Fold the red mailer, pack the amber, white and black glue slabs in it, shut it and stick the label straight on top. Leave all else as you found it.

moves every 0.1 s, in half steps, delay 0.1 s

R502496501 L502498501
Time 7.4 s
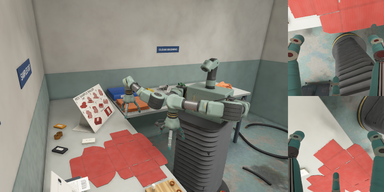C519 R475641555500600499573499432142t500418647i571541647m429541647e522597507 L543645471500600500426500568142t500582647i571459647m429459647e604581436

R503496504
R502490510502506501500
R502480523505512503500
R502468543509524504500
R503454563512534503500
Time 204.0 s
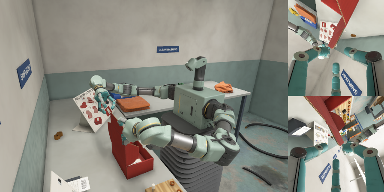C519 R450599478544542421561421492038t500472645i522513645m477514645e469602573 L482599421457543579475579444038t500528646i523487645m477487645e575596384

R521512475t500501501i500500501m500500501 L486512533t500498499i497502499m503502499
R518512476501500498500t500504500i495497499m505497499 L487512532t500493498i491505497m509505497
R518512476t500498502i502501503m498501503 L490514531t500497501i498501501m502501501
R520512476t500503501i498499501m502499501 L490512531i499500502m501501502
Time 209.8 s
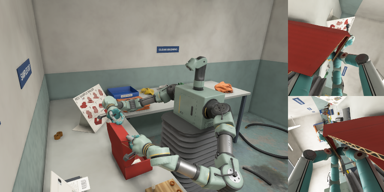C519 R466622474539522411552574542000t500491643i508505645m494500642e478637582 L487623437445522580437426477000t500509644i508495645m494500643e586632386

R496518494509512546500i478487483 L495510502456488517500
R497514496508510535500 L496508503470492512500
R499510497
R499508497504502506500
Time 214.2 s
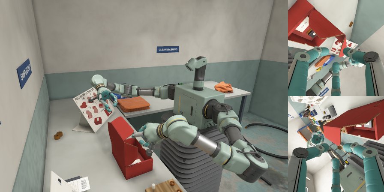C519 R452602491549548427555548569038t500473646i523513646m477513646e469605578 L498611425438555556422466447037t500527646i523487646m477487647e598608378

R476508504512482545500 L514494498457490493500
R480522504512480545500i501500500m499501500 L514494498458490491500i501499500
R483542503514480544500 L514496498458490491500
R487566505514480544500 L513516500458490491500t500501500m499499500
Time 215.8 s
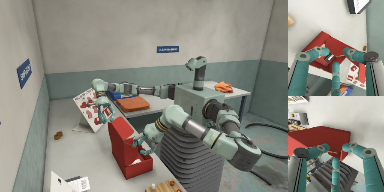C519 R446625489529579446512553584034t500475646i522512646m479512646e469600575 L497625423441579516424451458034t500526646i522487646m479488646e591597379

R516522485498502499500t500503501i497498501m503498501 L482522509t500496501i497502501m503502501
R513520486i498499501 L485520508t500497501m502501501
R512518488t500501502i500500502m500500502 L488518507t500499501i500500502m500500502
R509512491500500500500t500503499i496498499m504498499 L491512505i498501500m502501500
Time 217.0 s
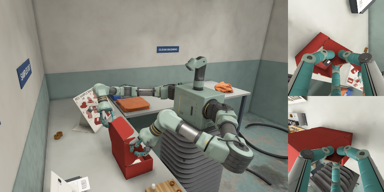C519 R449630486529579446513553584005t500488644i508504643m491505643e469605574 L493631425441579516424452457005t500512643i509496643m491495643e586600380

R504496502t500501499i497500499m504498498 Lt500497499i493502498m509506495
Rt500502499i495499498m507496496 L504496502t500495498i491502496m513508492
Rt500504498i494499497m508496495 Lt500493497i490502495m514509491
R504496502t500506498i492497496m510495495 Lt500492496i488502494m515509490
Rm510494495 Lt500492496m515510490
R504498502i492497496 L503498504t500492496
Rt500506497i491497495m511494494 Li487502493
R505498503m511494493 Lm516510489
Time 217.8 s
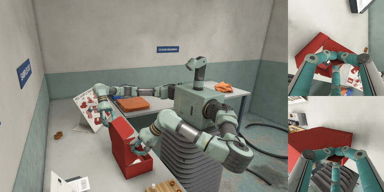C519 R449630486529579446513553584002t500490644i507502642m492505644e469605574 L493630425441579515424452457001t500509643i507499642m492495644e586600380

L503496504
Rt500507496i490497494m512493492
R505496503500502500500i490496494 L503496504
R512496503500516500500 L501496507502494501500
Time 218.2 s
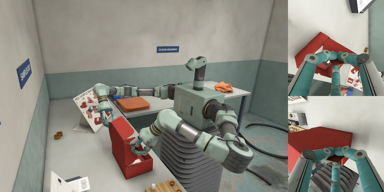C519 R449630486529579446513553584001t500490644i506502642m492505644e469605574 L493630425441579515424452457001t500509643i507499642m492495644e586600380

R517498506500530500500t500507496i489496494m513493492 L502496510504486500500i487501493m516511489
R523498509500542500500 L502496514506480501500
R526496510500548500500t500509496i487495493m514491491 L504496515506478501500t500492496i488505493m515509490
R528496507500548500500t500509495i487495492e510524536 L502496514508478502500
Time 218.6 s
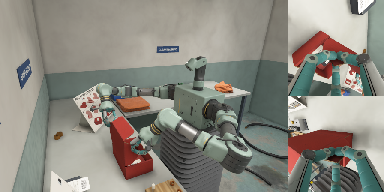C519 R451630486522579443525553581001t500490643i507501642m492505643e470607579 L493630426440579513427453451001t500509643i507498642m492495644e585600380

R527496504500548500500m514491491e509520528 L502498514508478502500
R528498502502548501500t500510495i486496491e507518519 L500498513508478502500
R526498501502550501500 L501498516506478501500
R527496499500550500500i485496491 L501496516506478501500
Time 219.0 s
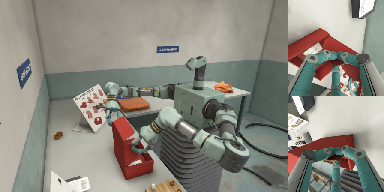C519 R454630487505579439546552572001t500491643i507500643m493505643e471611585 L493630428438578509434455440001t500509643i506499642m491495644e583601381

R528496498498550499500t500509495 L499496515506478501500
R529498496498548495500 L499496515505478503500
R528498491497548492500i484497491m512489492 L499498515507478503500
R528498489496546489500 L499498517507478503500
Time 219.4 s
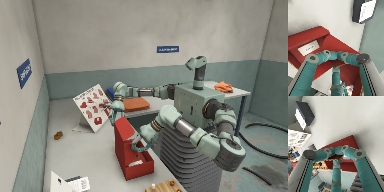C519 R458630488488579440565552556001t500491644i508500643m494506643e472612587 L493630430437578503443457430001t500509643i506499642m491495645e580600382

R528498487495546487500 L497498516507478503500
R527498486493548488500 L497498516505480503500
R526498483493548488500 L497498516505480503500
R525498481492548489500i483497491 L497498516505480503500
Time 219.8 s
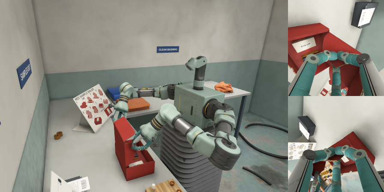C519 R462630486477579442580548534000t500491644i508500643m494505643e471612584 L492630432436577497454459421002t500510643i505499642m489495646e576600383

R523498480492546489500 L496498518506480505500
R521500479491546491500m512489491 L494498517506480505500
R519500478488546492500i484497491 L495498515506480505500
R517500477488548492500i486496492m513489490e491484454 L495498515505480504500
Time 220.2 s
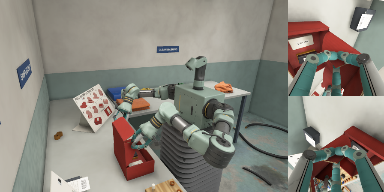C519 R465630483467577446589544509000t500491644i507500643m493505644e470612578 L491630434435575491466460415002t500510644i505500642m489495646e572600385

R516500476487548494500e491468454 L493498514505480504500
R514500476487548494500e492450452 L493498514505480504500
R512500475487546496500e494444453 L493498514505480504500
R510500474486546498500e495440445 L493498514504480506500
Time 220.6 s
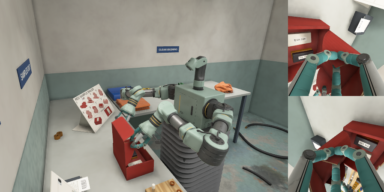C519 R467630480456575451590540481001t500490644i507499643m492504644e469607570 L490630435435574485478462410002t500510644i506500642m489495646e567599388

R509500476487544498500e498436444 L493498514504480506500e475480515
R507500481491532500500m515489489e499454455
Ri487498492e500472476
hold
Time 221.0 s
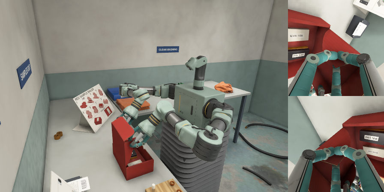C519 R468630476445572458582537456002t500490644i507499642m491505645e468597562 L489631437435573478490464407002t500510644i506500642m489495646e563596390

Rm516489488
Ri487498493 L500496504500502500500
hold
R501496503503490499500 L502496501498510499500
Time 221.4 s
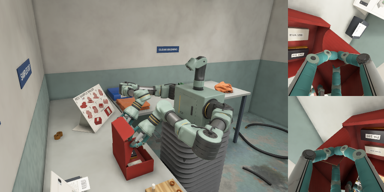C519 R468630476444572459581536454002t500490644i507499642m491505645e468595561 L489631437435573478491464407002t500510644i506500642m489495646e563595390

R499496511506478501500e500496533 L509496495495522496500
R496496518511464501500e501498554 L513496491494536493500
R494496522513458502500e502496565 L516496485493542492500
R493498523513456502500e504506566 L515498483491546491500
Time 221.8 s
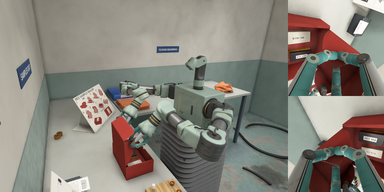C519 R468630478449574455586538465002t500490644i507499642m491504645e468595565 L490630436435574484480462410002t500510644i505500642m489495646e566596388

R491496523512456503500i487498493e506512558 L513496482490546493500m518509488
R491496520512458503500t500511495i485496492m516488488e505512555 L511496481490544493500
R490496517509462504500 L509496482491538496500
R490498515509466504500t500508496i489498494m513490491 L509496482491534496500t500493496i491502495m515508490
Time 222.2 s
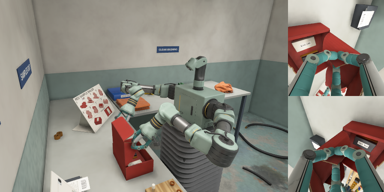C519 R467630481459576450590541490001t500490644i507499643m492504645e469595576 L492630433436576496456459420002t500510644i506500642m490495645e574598384

R490498515506468505500t500505497i492500496m510492493 L508498484493530497500t500494497i493501496m513507492
R490498515506470505500t500503498i496500498m505496497 L506498483492528498500t500495498i494500497m512506493
R491498514506474505500t500501500i500499500m501500500 L505498485492526498500t500499500i499497500m506502496
R492498512505478503500t500499500i501500500m499501500 L504498487494524499500t500507502i507493503m497497500
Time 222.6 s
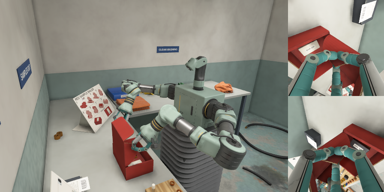C519 R465630483467577446589544508002t500490644i507500643m492504645e470596582 L493630430437578503442456431001t500510644i506499642m491495645e580598382

R494498508504482502500t500498500i502501500m498501500 L502498490496518498500t500509503i510492505m493496502
R495498506504486502500t500500499i500500499m500500499 L502498490496514498500t500512503i511492504m491494502
R495498506503488504500t500499500i501501500m499501500 L503496493496512500500
R496494509503490504500t500491500i509506501m493504500 L505494494496510500500t500506500i506496500m494496500
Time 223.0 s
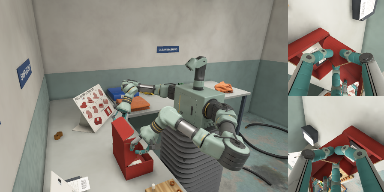C519 R464630485471578445587545518005t500488644i508500643m490505645e471597585 L493630428438578508435455439021t500520647i515492646m484491647e583599381

R498490513501490503500t500487501i510509502m491506501 L510490494497510501500t500503500i504497500
R504472524501490503500t500489501i510509502m491505501 L522472491498510499500t500504500i505497500m496498500
R513446542501492503500t500493501i508508502m492505501 L542446487498510499500
R512428544501496494500t500497501i506505502m495503501 L544430486504504495500m497499500
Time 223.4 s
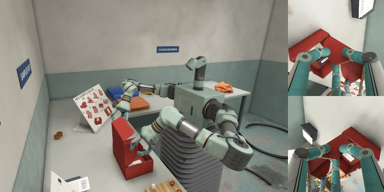C519 R463628487473578444585546524027t500476645i518508645m482510646e471596588 L495628427439579510431454444033t500525647i521488646m479488647e585598380

R506428529501506479500t500498501 L528428487515494487500
R492438512503514466500i503502501m498501501 L505438489526486479500t500501500i501499500m499499500
R483450499503520457500 L488450488533480473500
R478462494502520454500t500499500m498501500 L482460487535480472500t500501500i501499500m499499500
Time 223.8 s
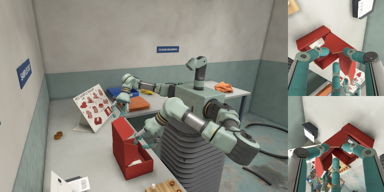C519 R464617492481582446591536521036t500474646i523512647m478513647e473590591 L499617424445582516430465438037t500526647i523487647m477487647e588592380

R477470493502522454500i501501500m499501500 L481468484537478473500t500501500
R476476495501520456500t500499500i501501500m499501500 L481476484537480473500t500501500i501500500
R472480493503522457500t500499500 L478482481535478472500i501500500
R469486492501522456500t500499500i501501500m499501500 L475488477535480472500t500501500m499500500
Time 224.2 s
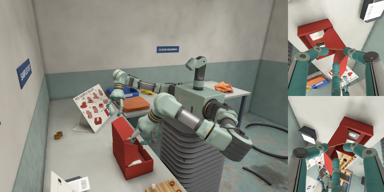C519 R460613491497585448599510510038t500473646i524513647m477514647e472588587 L496613422456585528435491425039t500527647i524486647m476486647e583589382

R467492491501522456500 L474492476534478474500
R464498492501522456500t500499500i501501500 L474498476534480474500t500501500i501499500
R466502493501520456500m499500500 L474502476535478472500
R468508493503520457500t500499500m499500500 L475508477535480472500t500501500i501499500m499499500
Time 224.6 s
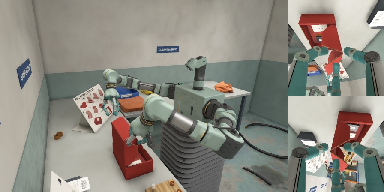C519 R454612489513584448599484498041t500472646i525514647m476514647e471589581 L491612418465585540445516418040t500528647i524486647m476486647e577589384

R469514494503520457500 L478512481535478472500
R474526494503522457500t500499500i501501500m499501500 L480526482534478474500t500501500i501500500m499499500
R478542496501522456500 L483542485534478474500
R481562498501522456500t500499500m499501500 L486564487534480474500t500501500i501500500
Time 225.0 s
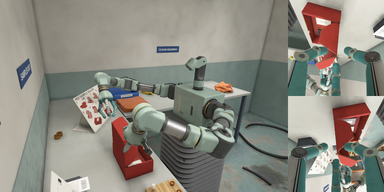C519 R450615488528580447590459486042t500471646i525515647m475515647e469591576 L487615415472580553460541418042t500529647i525485647m475485647e571590386

R484584497501522456500 L487584490535480472500m499500500
R487578498502518463500 L491578491530482479500
R494552499 L495552496518488486500
R500520500500504491500
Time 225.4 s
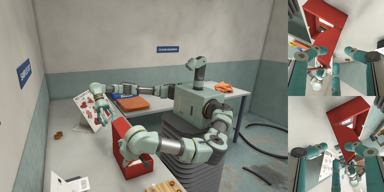C519 R447627487540572443576439476044t500470646i526515647m474515647e469600573 L485628413477572565476561424044t500530647i526485647m474485647e567599388

hold
R505498503 L505498503500500500500
hold
hold
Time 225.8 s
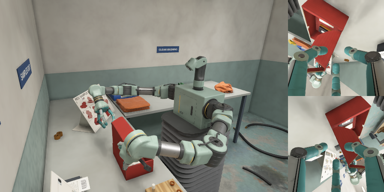C519 R447629487541571443574438475044t500470646i526515647m474515647e469602573 L485629413477571566478563425044t500530647i526485647m474485647e567601388

hold
R525496476499502502500 L492496527500502504500
R546496451496504505500 L483496554498506508500
R561496438492502507500 L483498574498506513500
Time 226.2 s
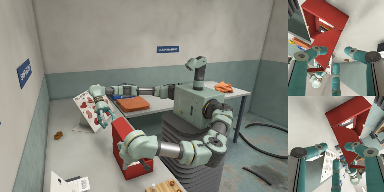C519 R448629485540571443574438475044t500470646i526515647m474515647e469602573 L484629415477571566477562425044t500530647i526485647m474485647e567601388

R560498444489500510500 L493500574498506519500
R560502467483494516500 L515504562496508527500
R564508486477490525500 L536508550494512535500i500499500
R565516507473486529500 L549514541490516540500
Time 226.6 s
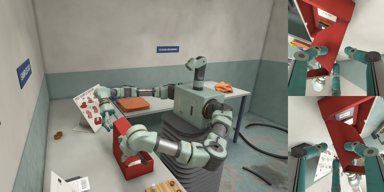C519 R458629477536570438579442480044t500470646i526514646m474515647e469606573 L483630426472570566467558425044t500530647i526486646m474485647e568605388

R565520518473482534500 L556522536489518541500m501500500
R562528523476482537500 L555530533485518541500
R559534524479482539500i500502500 L552536531481518540500m501499500
R554542521481484540500 L546540529478516536500i499499500
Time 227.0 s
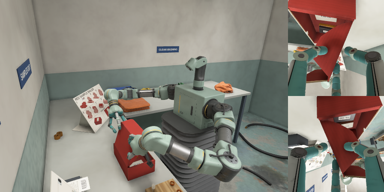C519 R468633479528567431590457496044t500470646i526514646m473515647e471613583 L492634432462566564448542426044t500530647i526485647m473486647e579613383

R549542519486484540500m502500499 L542540524475514528500
R537532515504488529500 L533530518474510508500m502499500
R525518512526492515500i499502501m503500499 L523516511473506487500
R515508510542496505500m504500500 L516504508472504471500
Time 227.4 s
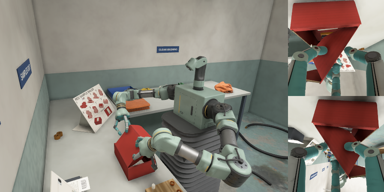C519 R475640482520569430597476505045t500470646i527515646m472515647e474617591 L498640435458570558438524426045t500530647i527485647m474485647e588617381

R514504509548496501500 L513502506472504465500
R514504509548498501500m505500500 L514504507471502464500i498500500m502500499
R515506510548498505500 L516506508468502465500
R519512511546500511500i500499499 L519510511464500469500
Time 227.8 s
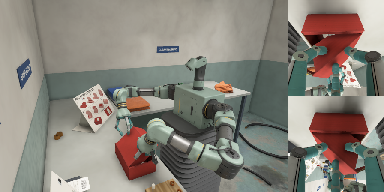C519 R477641484521585451597476501045t500470646i526516647m472515647e470608582 L500642436474585546441523423044t500530647i526485647m475485647e580609382

R521520512545500517500m505500499 L521518512459500474500
R525532512545500522500m505500499 L522528515458500478500m499500500
R524538509543500521500m505500499 L522536515458500480500
R518530509531500515500m505499499 L515528510471500486500
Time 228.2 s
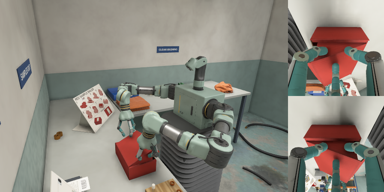C519 R480646486512596475599486495044t500470646i525515646m474515647e469599572 L504646437488596525443514419043t500530647i525485647m475485646e571600385

Li501500500
hold
L503498504498500499500
hold
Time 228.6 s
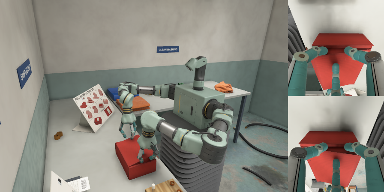C519 R481649487508598484599491494043t500470646i525515646m476515646e468596566 L506649437493598516444509418044t500530647i526485647m474485646e567598388

Rm502500499
R496486498 L496486498502500501500
R487462494496498498500 L487462494505500503500
R475440488495500497500m500501500 L477440489507500503500
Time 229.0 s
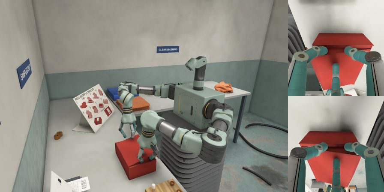C519 R481648487508598484599491494042t500470646i526515646m477515646e468596566 L505648437493598516444509418044t500530647i526485647m474485646e567597388

R466430484495500497500 L468430485
R458432480m498500501 L458430480
R452438475m497500501 L451438477
R447436486 L456434466
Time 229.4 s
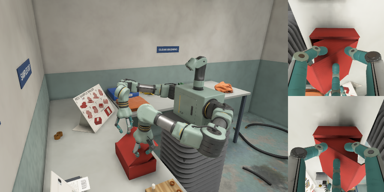C519 R475637484510598482599489495042t500470646i526515646m477515646e469591565 L499637435491598519444511418044t500530647i526485647m474485646e565592389

R443424504 L471422453
R454426518 L487426454
R472448518 L497450470
L502476487
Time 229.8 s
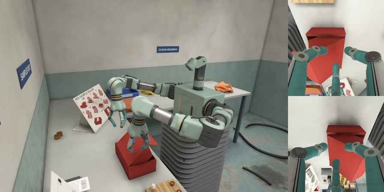C519 R466626484510598482599489495043t500470646i526515646m475515646e470583563 L494626427491598519444511418044t500530647i526485647m474485646e564584392

hold
hold
hold
R504496500504514500500t500499500i501500500m498501500 L478510494497506501500t500502500i502499500m498499501
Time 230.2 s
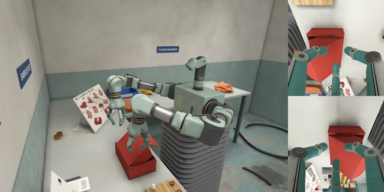C519 R465625485510598482599489495043t500470646i526515646m475515646e470581564 L494625426491598519444511418044t500530647i526485647m474485646e564582392

R509496500509528500500t500498500i502501500 L457522488496512500500t500504500i504498500m496498501
R512496499513540500500 L439532484496516500500t500504500
R512498497516542499500t500498500i502501500m498501500 L435536487496518500500t500503500
R515498496516544499500 L441534494495518502500t500504500i503498500m496498500
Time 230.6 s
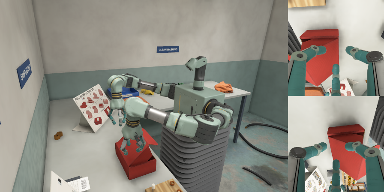C519 R466624485507599486597490479047t500468647i527516646m473516646e471580562 L487628424493598518439510422051t500534647i529483647m471483647e559582395

R520496496516542499500t500498500i502501500m498501500 L448534502493518501500i503499500
R524496496516544499500 L452532513493518501500t500504500i504498500m496498500
R529496496516542499500t500497500i503501500m497501500 L451534523493518501500
R531496495514544498500t500498500m498501500 L451534534495518502500t500504500i504498500m496498500
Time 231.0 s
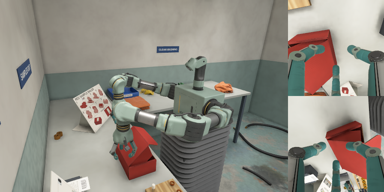C519 R469624484506600493589492454051t500466647i529517646m471517647e471578558 L477635425495599515431507428059t500538647i532481647m468481647e551584401

R534496494514544498500t500496500i504502500m496502500 L449534542495518502500
R539496492513544500500 L451534547495518502500t500505500i504498500m496497500
R546496491516542499500t500496500i503502500m496502500 L451536552493518501500t500503500m497498500
R551494491514540498500t500497500i503502500 L456538554493518501500t500505500i504497500m496497500
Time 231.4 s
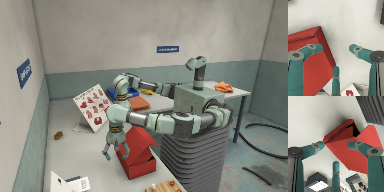C519 R474624483506600500574496433059t500463647i533519646m468519647e472577553 L468641431496599513423505436067t500542647i536479647m464479647e542587410

R553494490514536498500t500496500i503502500m496502500 L463540555495518502500t500503500i503498500
R553494490512534499500t500496500i504502500 L471544552495518502500t500505500i504497500m495498500
R553496490512532499500t500496500m497502500 L476550551495518502500t500503500
R552496489512530499500t500496500i504502500m496502500 L480556550495518502500t500505500i504498500m496498500
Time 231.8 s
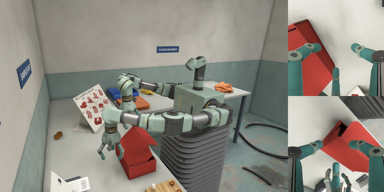C519 R483624481508599506558501419067t500458647i536521646m464521647e473576547 L462648440497599510417503444076t500547647i540477647m460477647e534590419

R549498490510528498500m497502500 L484560548495518502500i504498500
R540512495507520499500 L492558540496518500500t500504500i504498500m496498500
R526528501 L501550529496514500500
R515542505 L512540521496510500500
